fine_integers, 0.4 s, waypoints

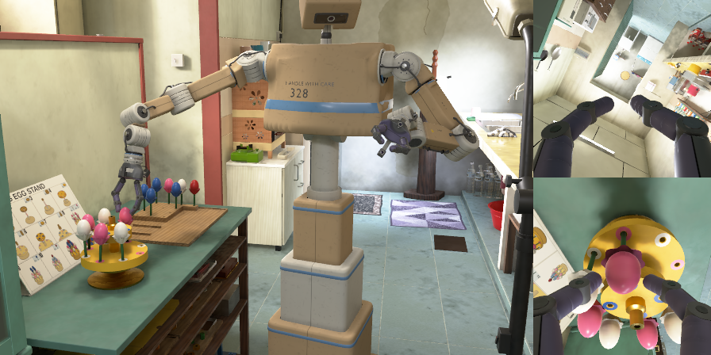R 510 -496 202, 30 -3 -95, 8 100 0, 41, tips 0 -29 146, 0 29 147. L 518 328 467, 99 4 -14, -10 85 -52, 16, tips 0 16 146, 0 -16 147. Base. Camera 1839 602 691, -89 -40 -23, -41 91 -1
50991,-49568,20224,1148,28294,-195,4144,0,-2886,14635,0,2918,14685,51778,32774,46656,-5029,16468,-3822,1569,0,1649,14622,0,-1580,14656,0,0,0

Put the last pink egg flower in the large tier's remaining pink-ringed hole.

44902,-49737,21313,2985,27817,-527,5087,0,-3410,14633,0,3264,14687,51750,32759,46668,-5000,16418,-3780,1568,0,1657,14623,0,-1585,14652,0,3,0
